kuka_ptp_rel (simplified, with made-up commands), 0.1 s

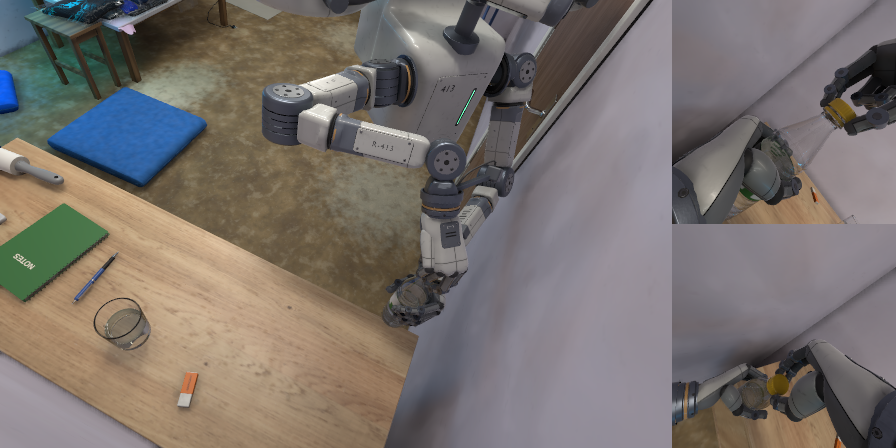R joints 112 65 -101 120 71 -76 61, 451 -218 236, -2 -3 -100, 100 -7 -2, 22, tips 14 23 124, 24 62 125, 6 58 125, -10 43 56, -22 42 51. L joints 33 -1 -66 69 73 9 46, 455 -251 131, -1 -100 3, -100 1 -3, 26, tips 16 -12 123, 21 -57 125, 3 -48 125, -12 -56 121, -27 -68 109. Torso joints 586. Camera 649 -569 792, -50 32 -80, 34 93 15

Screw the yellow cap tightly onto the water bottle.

R: PTP_REL {A1 0.88, A2 -2.88, A3 -1.21, A4 -0.38, A5 -0.70, A6 -4.72, A7 9.23}
R: GRIP(7.3)
R: SET_thumb({thumb_x 0.5, thumb_y 2.2, thumb_z -1.5})
R: SET_index({index_x 0.1, index_y -1.3, index_z -0.8})
R: SET_middle({middle_x -0.3, middle_y -1.4, middle_z -0.9})
L: PTP_REL {A1 -0.27, A2 -0.11, A3 0.46, A4 0.19, A5 0.05, A6 -0.38, A7 -0.50}
L: GRIP(10.8)
